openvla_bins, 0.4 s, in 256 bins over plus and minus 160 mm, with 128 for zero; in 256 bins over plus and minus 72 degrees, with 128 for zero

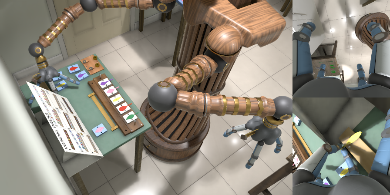R -542 -16 1600, 25 88 40, -44 -26 86, 3, tips 0 -10 180, 146 0 157, 0 12 180, -146 0 158. L 456 193 1154, -5 56 83, -95 -29 14, 195, tips 0 110 179, 110 0 179, 0 -110 179, -110 0 179. Camera 1383, 6 -56 -83

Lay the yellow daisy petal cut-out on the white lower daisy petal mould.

128 120 115 128 128 128 0 128 128 128 124 128 132 128 127 128 130 128 130 128 128 128 128 128 128 255 128 128 128 128 128 128 128 128 128 128 128 128
